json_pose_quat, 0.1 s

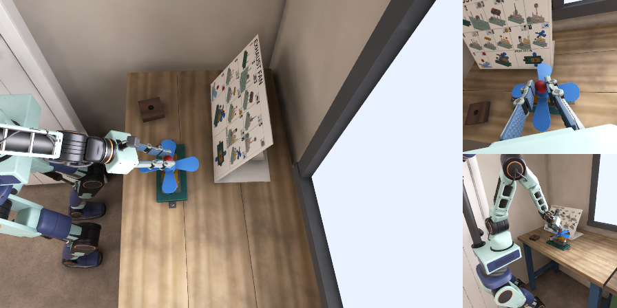R 498 -79 168, 71 19 -68, 26 -97 0, 26. Base. Camera 568 -545 1058, 12 46 -88, 99 -11 8
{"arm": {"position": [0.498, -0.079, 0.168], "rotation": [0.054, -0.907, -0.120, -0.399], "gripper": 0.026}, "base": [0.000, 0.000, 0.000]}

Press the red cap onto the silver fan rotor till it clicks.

{"arm": {"position": [0.498, -0.079, 0.165], "gripper": 0.013}}
